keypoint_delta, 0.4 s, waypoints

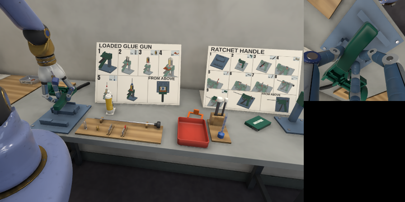R -362 350 612, 3 100 7, -100 3 -8, 26, tips 0 -28 147, 13 11 143, -13 11 143. Base. Camera 443, 1 50 86, 100 -2 0

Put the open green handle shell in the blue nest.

R511528475487500500517500504t500528487i498481494m501481494 B500500500
